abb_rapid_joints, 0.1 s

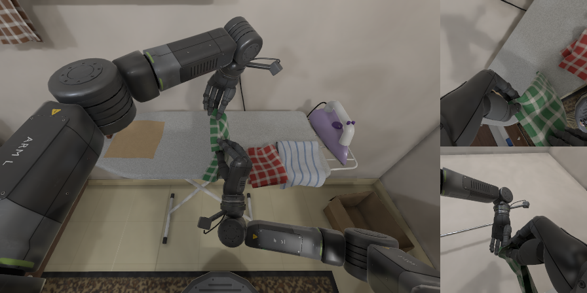R joints 31 22 -83 103 -92 -85 147, 426 -2 1089, 89 43 13, 18 -61 77, 0, tips 16 39 125, 21 52 126, 3 48 126, -13 47 122, -27 49 109. L joints 94 -1 -88 56 72 -100 50, 533 5 1103, -41 29 -86, -91 -7 40, 0, tips 15 -39 124, 22 -52 126, 4 -54 125, -12 -47 122, -28 -51 109. Torso joints 390. Base. Head 0 49. Camera 71 0 1484, 66 0 -75, 0 -100 0
T_ROB_R: MoveAbsJ [30.9,21.7,-82.6,103.0,-92.0,-84.6,147.4], vmax, fine, tool0;
T_ROB_R: g_MoveTo 0.0;
T_ROB_R: Set_thumb [15.5,39.1,125.4];
T_ROB_R: Set_index [21.4,51.6,126.0];
T_ROB_R: Set_middle [2.9,47.8,126.4];
T_ROB_R: Set_ring [-12.8,46.6,121.8];
T_ROB_R: Set_little [-27.2,48.7,109.4];
T_ROB_L: MoveAbsJ [94.1,-0.8,-88.3,56.5,72.4,-99.9,49.8], vmax, fine, tool0;
T_ROB_L: g_MoveTo 0.0;
T_ROB_L: Set_thumb [14.9,-39.0,124.0];
T_ROB_L: Set_index [21.8,-52.4,126.0];
T_ROB_L: Set_middle [3.7,-53.7,125.4];
T_ROB_L: Set_ring [-12.3,-46.6,121.6];
T_ROB_L: Set_little [-27.8,-51.2,108.8];
Set_torso [389.8];
Set_base [0.0,0.0,0.0];
Set_head [0.0,48.6];

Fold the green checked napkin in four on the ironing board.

T_ROB_R: MoveAbsJ [30.3,23.6,-82.8,102.7,-92.6,-84.8,149.4], vmax, fine, tool0;
T_ROB_R: Set_thumb [17.0,58.0,118.8];
T_ROB_R: Set_index [20.1,41.4,122.3];
T_ROB_R: Set_middle [4.1,42.6,123.5];
T_ROB_R: Set_ring [-12.8,47.3,121.7];
T_ROB_R: Set_little [-27.2,49.4,109.4];
T_ROB_L: MoveAbsJ [93.0,-2.4,-88.4,55.1,71.7,-98.6,50.4], vmax, fine, tool0;
T_ROB_L: g_MoveTo 0.1;
T_ROB_L: Set_thumb [16.0,-45.0,121.7];
T_ROB_L: Set_index [20.1,-46.2,123.8];
T_ROB_L: Set_middle [4.3,-51.5,124.2];
T_ROB_L: Set_ring [-12.3,-47.0,121.6];
T_ROB_L: Set_little [-27.8,-51.9,109.5];
Set_base [0.0,-0.1,0.0];
Set_head [0.0,48.5];
